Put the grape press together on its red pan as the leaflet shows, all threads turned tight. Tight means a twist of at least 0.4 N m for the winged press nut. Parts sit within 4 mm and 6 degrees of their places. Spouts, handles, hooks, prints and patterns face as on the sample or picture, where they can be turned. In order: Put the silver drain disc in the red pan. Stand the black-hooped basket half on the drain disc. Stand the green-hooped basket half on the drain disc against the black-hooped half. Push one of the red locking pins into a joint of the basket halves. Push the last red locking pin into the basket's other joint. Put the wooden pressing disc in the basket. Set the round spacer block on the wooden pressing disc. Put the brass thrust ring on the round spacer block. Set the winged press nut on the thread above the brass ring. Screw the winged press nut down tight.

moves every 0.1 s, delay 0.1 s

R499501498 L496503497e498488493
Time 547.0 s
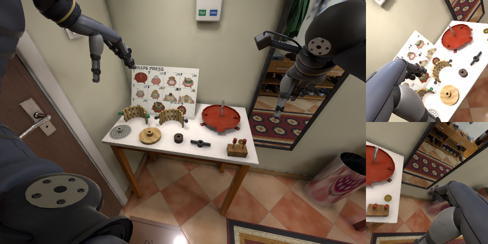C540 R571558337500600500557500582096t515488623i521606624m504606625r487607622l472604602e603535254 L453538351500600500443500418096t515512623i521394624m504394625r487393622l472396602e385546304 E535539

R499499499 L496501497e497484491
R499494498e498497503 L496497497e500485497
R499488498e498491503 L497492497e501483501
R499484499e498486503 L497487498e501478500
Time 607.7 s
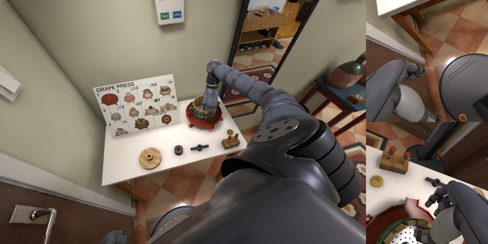C553 R538650382503598520481520404028t515517625i515577626m506543574r490540566l479539560e571588333 L447671235536587468545453424096t515512623i521394624m504394625r487393622l472396602e459621155 E461553

R508501490497534501500
R509503489497534501500
R509503489498534501500e535484478
R510504489498534501500e535481477
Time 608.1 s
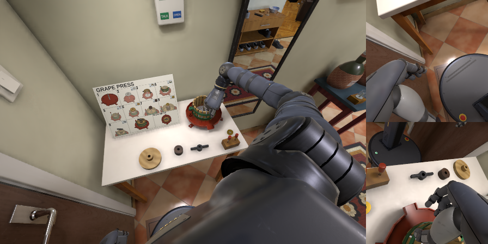C553 R542650377510599513436516425028t515517625i515577626m506543574r490540566l479539560e582585327 L447671235536587468545453424096t515512623i521394624m504394625r487393622l472396602e459621155 E461553

R509504489499532502500e534477477
R508504490499531502500e531485472
R508504490499531502500e526499467
R509505489500531501500e524508461
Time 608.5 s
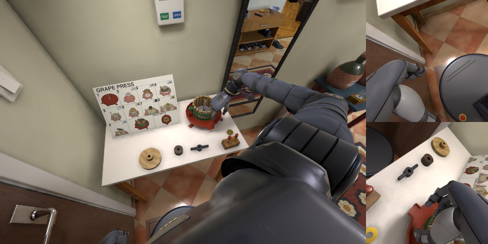C553 R547651372511599506408513463028t515517625i515577626m506543574r490540566l479539560e594579318 L447671235536587468545453424096t515512623i521394624m504394625r487393622l472396602e459621155 E461553

R511505489500532501500e522512456
R512505488500534501500e519515453
R513505487500535501500e517515449
R512504487501534501500e513515449
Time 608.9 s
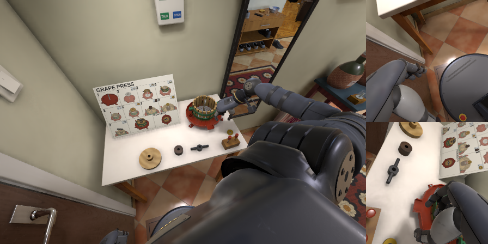C553 R552652367510599501401510512028t515517625i515577626m506543574r490540566l479539560e602582302 L447671235536587468545453424096t515512623i521394624m504394625r487393622l472396602e459621155 E461553

R511504487501534501500e510513450
R510504487501534502500e502522448
R510504488501534502500e495528447
R509504487501535501500e492525450
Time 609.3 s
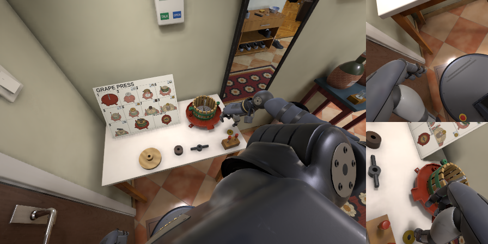C553 R558653361506600499419506559028t515517625i515577626m506543574r490540566l479539560e606588283 L447671235536587468545453424096t515512623i521394624m504394625r487393622l472396602e459621155 E461553

R509504487501534501500e490521454
R509504487501534501500
R509505487501534501500
R509505487501533501500
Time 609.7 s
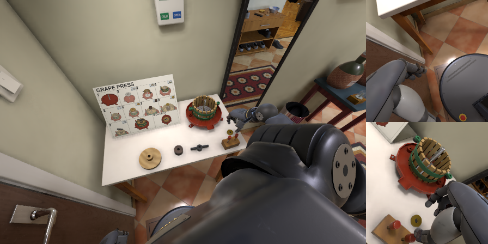C553 R563654356503600498459503591028t515517625i515577626m506543574r490540566l479539560e600600264 L447671235536587468545453424096t515512623i521394624m504394625r487393622l472396602e459621155 E461553

R508504487501532501500
R507504488501530501500
R506504491501524500500
R503503494500516500500
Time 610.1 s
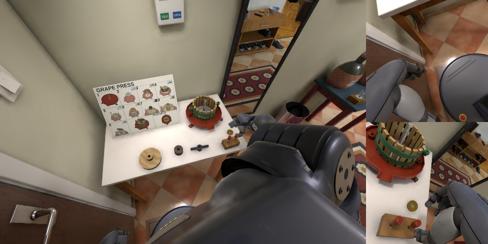C553 R568655350499600500505500600028t515517625i515577626m506543574r490540566l479539560e587612250 L447671235536587468545453424096t515512623i521394624m504394625r487393622l472396602e459621155 E461553

R500503497500508499500
hold
hold
R497502501t500501500i500499500
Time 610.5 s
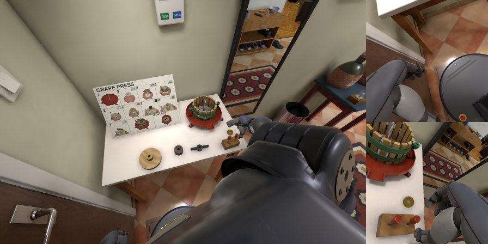C553 R569655349500600501516499599028t515517625i515577626m506543574r490540566l479539560e581616247 L447671235536587468545453424096t515512623i521394624m504394625r487393622l472396602e459621155 E461553

R497505501t500505500i500495500
R496510501t500505500
R496516500t500505500i500495500
R497520500t500505500i500495500
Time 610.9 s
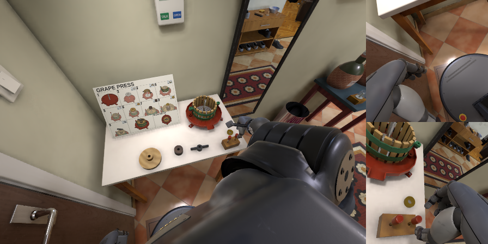C553 R569657350500600501516499599022t515521625i515573626m506543574r490540566l479539560e581616247 L447671235536587468545453424096t515512623i521394624m504394625r487393622l472396602e459621155 E461553

R497517500t500504500i500495500
R497512500t500505500i500494500
R497507499t500505500i500494500
Rt500505500i500494500
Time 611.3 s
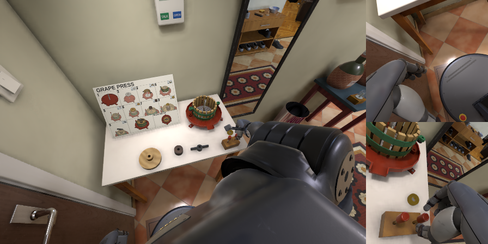C553 R568663350500600500516500599013t515526625i516567626m506543574r490540566l479539560e578618247 L447671235536587468545453424096t515512623i521394624m504394625r487393622l472396602e459621155 E461553

Rt500505500i500494500
Rt499505500i500494500
Rt499505500i500494500
Rt500502499i500497499
